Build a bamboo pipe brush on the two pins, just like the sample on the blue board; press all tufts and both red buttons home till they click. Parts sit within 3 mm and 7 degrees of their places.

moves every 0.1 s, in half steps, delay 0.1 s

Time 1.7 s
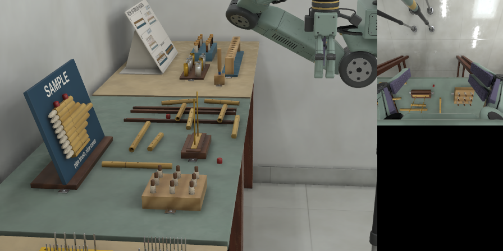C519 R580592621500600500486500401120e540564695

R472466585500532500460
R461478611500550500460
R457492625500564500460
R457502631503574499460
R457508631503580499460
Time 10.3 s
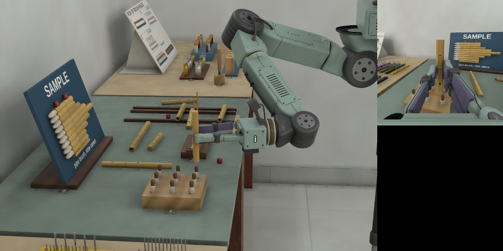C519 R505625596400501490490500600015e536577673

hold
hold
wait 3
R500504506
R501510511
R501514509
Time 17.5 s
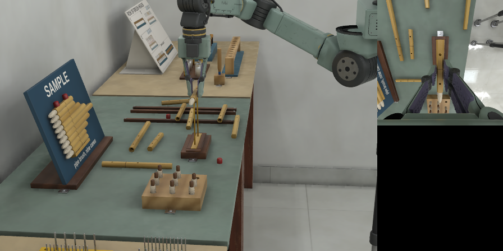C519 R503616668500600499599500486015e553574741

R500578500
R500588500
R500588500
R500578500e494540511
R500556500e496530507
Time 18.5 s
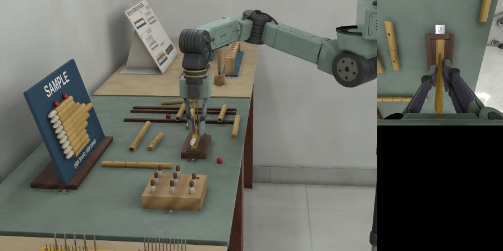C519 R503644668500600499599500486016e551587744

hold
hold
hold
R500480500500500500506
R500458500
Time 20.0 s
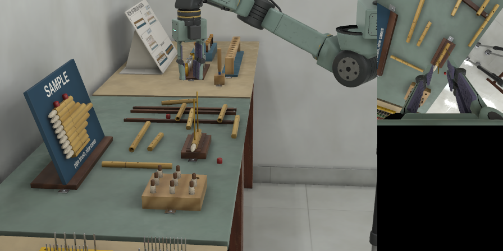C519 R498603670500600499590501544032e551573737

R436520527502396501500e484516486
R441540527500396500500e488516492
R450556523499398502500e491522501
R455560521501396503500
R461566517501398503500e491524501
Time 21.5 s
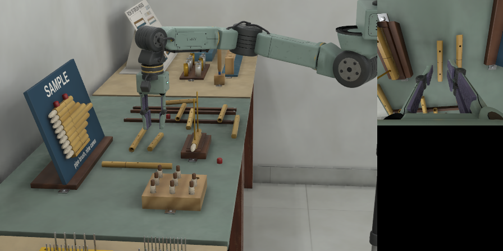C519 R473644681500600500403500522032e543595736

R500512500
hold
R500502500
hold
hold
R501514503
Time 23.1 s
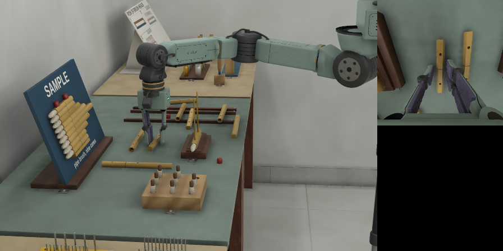C519 R473655682500600500402500522027e544601737

hold
hold
hold
hold
hold
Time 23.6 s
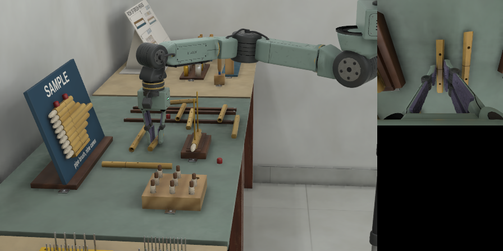C519 R473655682500600500402500522015e544601737

hold
R500486500
R501468498499502502500
R505442485499506508500
R510426470497512514500
R518416441494522530500
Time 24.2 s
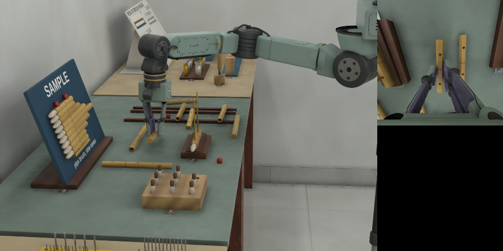C519 R473647680496600500403496525015e544598738

R524418415490534543500e518464516
R532424397483542551500e513470511
R535434389477544556500
R537442382470544558500
R538448378467540556500
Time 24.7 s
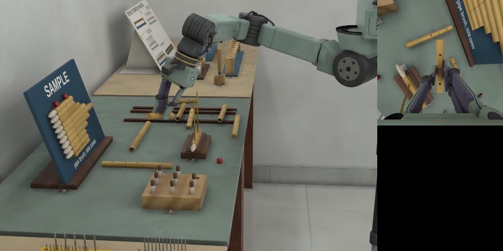C519 R481627655453588496427464558015e547587739

R539454376462538557500e469482441
R539460376458534556500e458494418
R540464374454530556500e451504395
R540470374452526556500
R542480373450522555500e460496354
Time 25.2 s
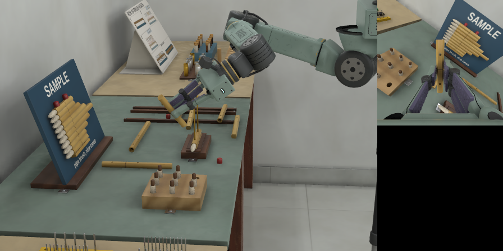C519 R492616622414550491470465589015e538583721

R545490370448516554500e478474332
R542506379454510550500e498462329
R538520391459506541500e514470332
R525538424472502527500e516492377
R516550457485500512500e514502418
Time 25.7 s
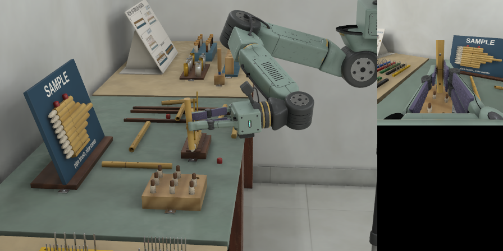C519 R502616591401504490489497599015e534578678

R506550483e516494446
R502538494500500500500e513488468
R500528500e506496483
R499522502
R499516502
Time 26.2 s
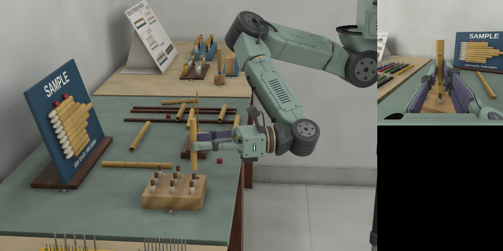C519 R504627587401500489489500599015e538577664

R500514500
R500514500
R500512500
R500508500
hold
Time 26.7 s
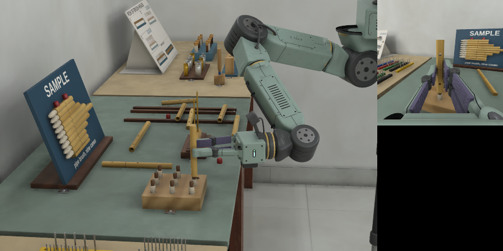C519 R504631587401501489489500599015e537580663

hold
hold
R500508500
R500514500
R500514500
R500510500
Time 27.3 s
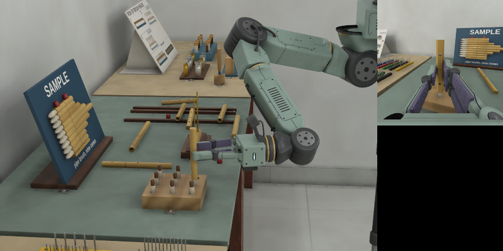C519 R504632587401500489489500599015e537581663

hold
hold
R498494499
R498478499
R500452500
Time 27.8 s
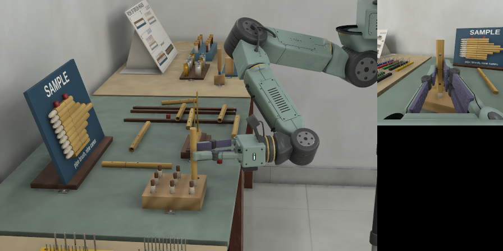C519 R504632587401501489489500599015e537581663

R501430503496500499500e511452523
R500410513485502487500
R499400527473502472500
R496402549459506457500
R497418566451512446500
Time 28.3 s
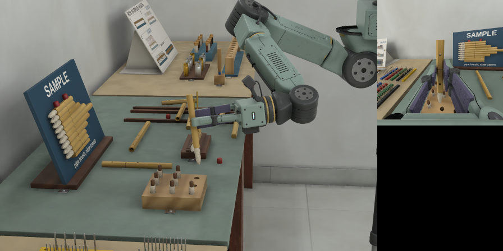C519 R504610591402514490492515598015e539569674

R496434581446520440500
R497444592446526440500
R494456599448532441500
R496470602454538441500
R496480606459542440500e510524577
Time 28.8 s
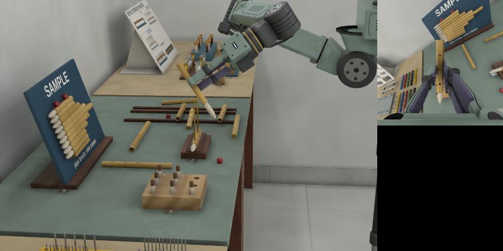C519 R503594614420559491531554578015e538572705

R497486611461548439500e523502577
R496494614468554439500e534484575
R497502611473556441500e536484564
R497512611480560441500e537480559
R498522609485560442500e532488549
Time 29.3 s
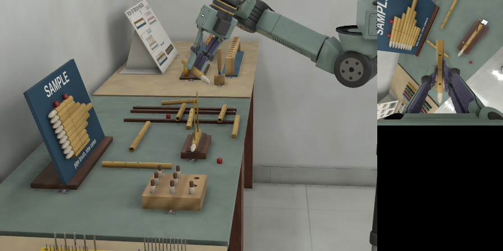C519 R503592643458591495585541534015e544573726

R499538605491560444500e532488544
R498552594495556450500e525498538
R499562571499540464500e523496531
R501566542501522479500e517502525
R500556519503510492500
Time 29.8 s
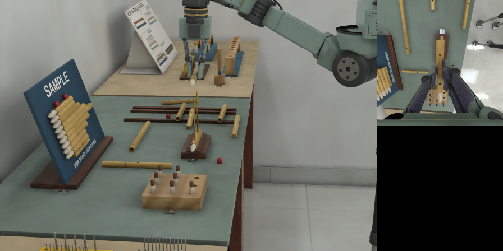C519 R503604667498600499599502489015e552571737

R499540504
R500530500
R500522500
R500516500
R500512500
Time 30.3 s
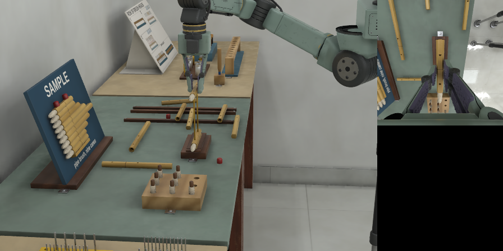C519 R503613668500600500599500486015e553573740

R500512500
R500510500
R500506500
hold
hold
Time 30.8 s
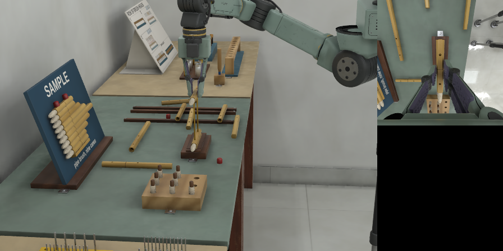C519 R503616668500600500599500486015e553575741

R500526500
R500554500
R500578500
R500588500e493546515
R500588500e492548512
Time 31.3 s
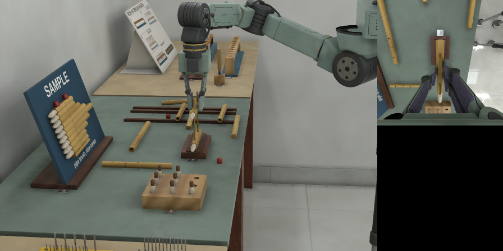C519 R503628668500600500599500486015e552579742

R500580500
R500554500
R500530500
R500514500
R500506500500500500511
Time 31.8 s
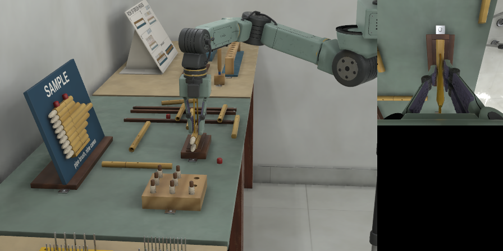C519 R503644668500600500599500486015e551588744

hold
hold
R500500500
hold
hold
R500480500
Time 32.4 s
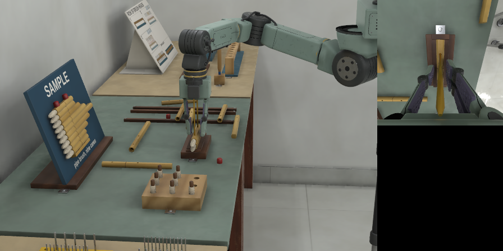C519 R503644668500600500599500486026e551588744

R500458500
R500434500
R500418500
R500406500
R499402502e505460485
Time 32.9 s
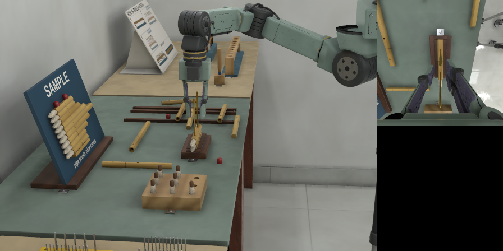C519 R503629668500600500599500486026e552582743

R497398516e509462490
R494400536
R489424572
R482458604
R479494628
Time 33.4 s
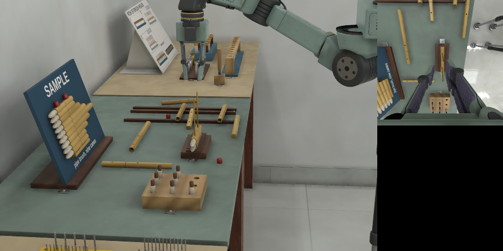C519 R501605679500600500599500486026e556571743

R478520636
R477542638e554516554
R476554635e551518549
R478562630
R479572626
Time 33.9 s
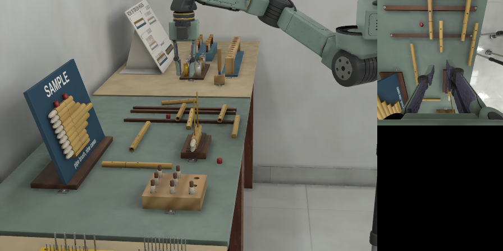C519 R495613714500600499599500486026e569575757

R481582616
R482588606
R486586582
R491578554
R495556522
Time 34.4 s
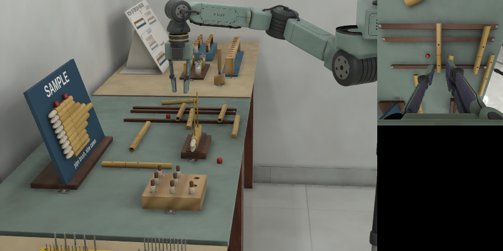C519 R491635741500600499599500486026e576587766

R498536506
R500520500
R501512498
R501506498
R500502500
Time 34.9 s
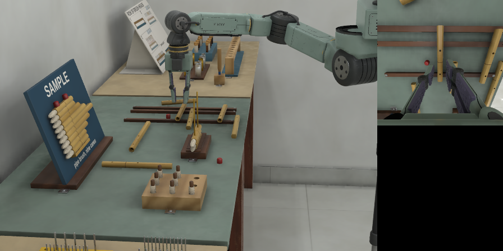C519 R490642742500600500599500486026e577592767

hold
hold
R500518500500500500496
R500538500
R499546502
R499538502
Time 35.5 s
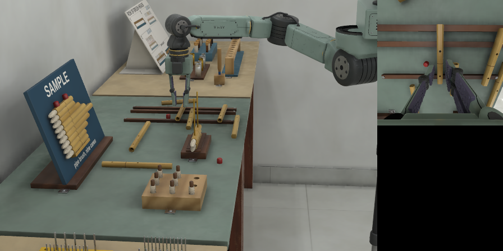C519 R490646742500600500599500486022e577594767

R500526500
R501518498
hold
R500502500
hold
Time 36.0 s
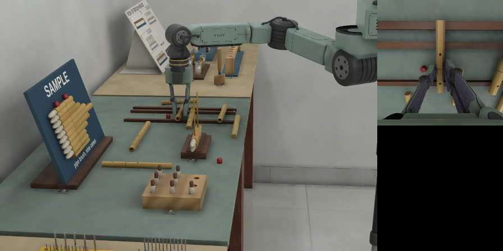C519 R490653743500600500599500486022e577597768

R500500500500500500478
R500500500
hold
hold
hold
hold
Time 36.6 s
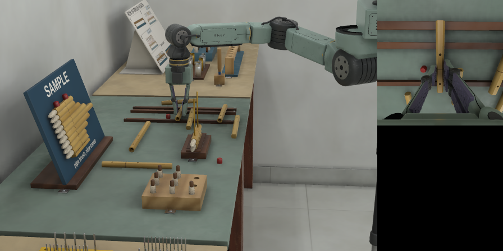C519 R490653743500600500599500486015e577597768

hold
hold
R500486500
R499468497
R492448480501496503500e492484493
R485436457500492506500e487480489
